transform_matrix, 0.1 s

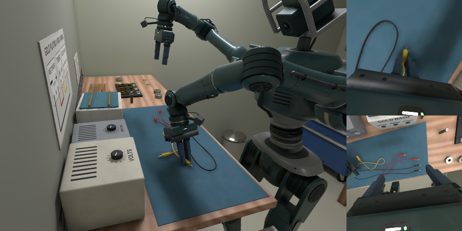R 420 -360 285, 10 -1 -99, 0 -100 1, 110. L 434 9 15, -9 35 -93, 97 25 0, 12. Base. Camera 702 568 453, -33 -85 -41, -94 34 5
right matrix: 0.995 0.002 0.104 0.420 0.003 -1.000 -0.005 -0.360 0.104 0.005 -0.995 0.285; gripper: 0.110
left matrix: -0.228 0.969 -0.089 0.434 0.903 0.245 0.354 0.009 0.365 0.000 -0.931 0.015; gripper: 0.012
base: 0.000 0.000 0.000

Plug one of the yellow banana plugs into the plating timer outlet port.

left matrix: -0.205 0.976 -0.080 0.434 0.908 0.220 0.356 0.007 0.365 0.000 -0.931 0.031; gripper: 0.000
